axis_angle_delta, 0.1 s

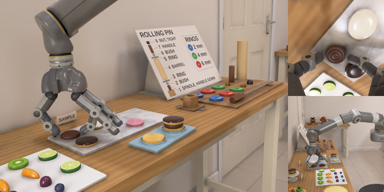R 642 464 22, 0 0 -100, -56 -83 0, 53, tips 0 -40 164, 30 124 157, 0 36 163, -30 124 157. Camera -96 658 292, 84 -48 -24, -51 -86 -6

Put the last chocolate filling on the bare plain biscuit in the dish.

position: 0.0 -0.1 -0.5; gripper: 4.7; thumb: 0.0 0.1 -0.3; index: 0.0 0.0 0.1; middle: 0.0 -0.5 -0.3; ring: 0.0 0.0 0.0
